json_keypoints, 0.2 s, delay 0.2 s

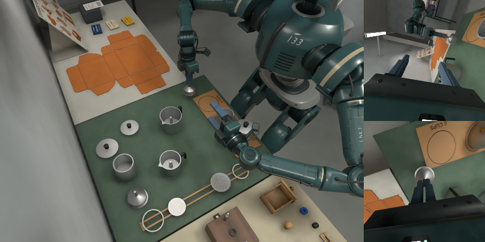R 337 -214 882, 0 15 -99, 7 99 15, 7. L 399 49 989, -1 -100 0, 0 0 -100, 76. Base. Camera 750 447 1674, -28 -50 -82, -87 49 0
{"right": {"points": [336.5, -232.3, 1000.2, 335.8, -227.4, 879.6, 337.8, -200.5, 883.8]}, "left": {"points": [399.4, 169.2, 989.4, 398.5, 49.4, 941.1, 398.6, 49.0, 1036.7]}, "base": [0.0, 0.0, 0.000]}

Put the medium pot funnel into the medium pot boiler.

{"right": {"points": [357.1, -228.8, 1016.1, 354.7, -164.7, 914.2, 359.7, -149.2, 925.8]}, "left": {"points": [399.4, 169.0, 989.5, 398.5, 49.2, 941.1, 398.6, 48.7, 1036.7]}}
